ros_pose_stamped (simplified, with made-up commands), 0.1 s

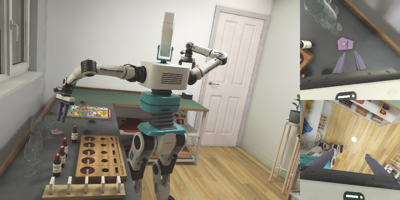R 282 -374 423, 0 0 -100, 0 -100 0, 128. L 216 651 75, -12 18 -98, 82 57 0, 31. Base. Camera -1316 864 614, 85 -49 -22, -47 -87 13
right_pose: {position: {x: 0.2817, y: -0.3737, z: 0.4231}, orientation: {x: -1.000, y: 0.000, z: 0.000, w: 0.000}}
right_gripper: {position: 0.1280}
left_pose: {position: {x: 0.2162, y: 0.6509, z: 0.0751}, orientation: {x: -0.463, y: -0.880, z: -0.051, w: 0.093}}
left_gripper: {position: 0.0311}
base: {forward: 0.0000, left: 0.0000, turn_left: 0.000}

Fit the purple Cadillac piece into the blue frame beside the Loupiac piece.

left_pose: {position: {x: 0.1798, y: 0.6693, z: 0.0681}, orientation: {x: -0.455, y: -0.883, z: -0.055, w: 0.102}}
